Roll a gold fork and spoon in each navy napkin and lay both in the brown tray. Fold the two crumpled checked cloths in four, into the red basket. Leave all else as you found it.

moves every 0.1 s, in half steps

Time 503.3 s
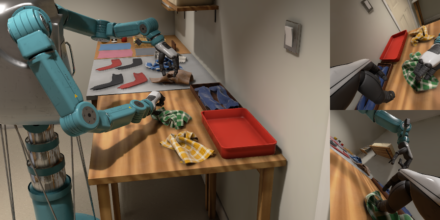C521 R489639619533571562533429563017t515524624i515569625m506544574e430605514 L499607640500600500412500547021t515478624i515428625m506456574e420568694

R500500500
hold
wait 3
R501502504
R502504511
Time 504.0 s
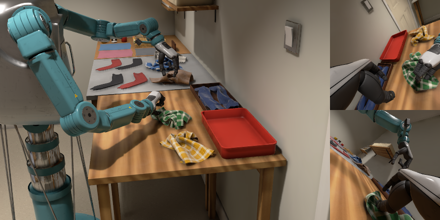C521 R489639619533571563533429563017t515524624i515569625m506544574e430605514 L499607640500600500412500547021t515478624i515428625m506456574e420568694

R501504513
R502502511
R504500511
R504500511
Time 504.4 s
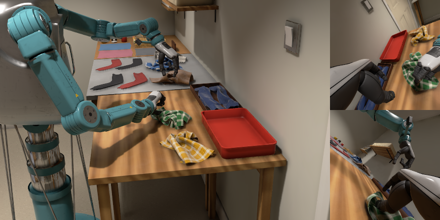C521 R489639622533571563533429562017t515524624i515569625m506544574e430606517 L499607640500600500412500547021t515478624i515428625m506456574e420568694

R501500513
R502500511
R503500507
hold
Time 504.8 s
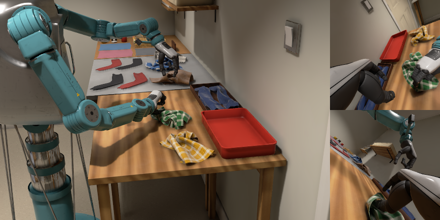C521 R490639624533571562533429563017t515524624i515569625m506544574e431606519 L499607640500600500412500547021t515478624i515428625m506456574e420568694

hold
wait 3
R498500498t500505500i500496500
R499502496
R497504495t500505500
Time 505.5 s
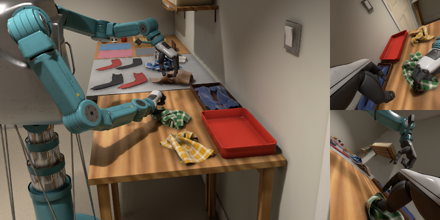C521 R489639624533571563533429562013t515527624i515567625m506544574e430606519 L499607640500600500412500547021t515478624i515428625m506456574e420568694

Rt500504500i500496500
R498502498t500504500i500496500
R499502496i500496500
R499502496t500504500i500496500
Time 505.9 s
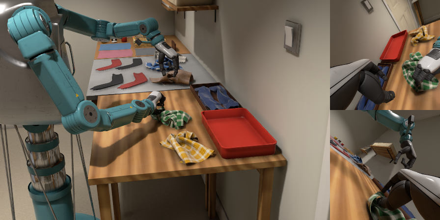C521 R489640623533571563533429563007t515532624i516563625m506544574e430606519 L499607640500600500412500547021t515478624i515428625m506456574e420568694

R499502496t500504500i500496500
R497504495t500504500i500496500
Rt500504500i500496500
R498502498t500504500i501496500
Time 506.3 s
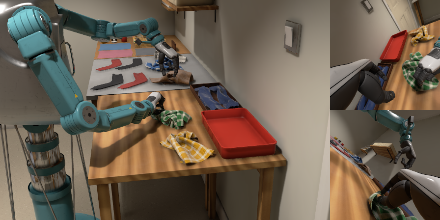C521 R489641622533571563533429562000t515536624i516558625m506544574e429606518 L499607640500600500412500547021t515478624i515428625m506456574e420568694

Rt500504500i501495500
Rt500504500i501495500
Rt500504500i500495500
Rt500504500i500495499
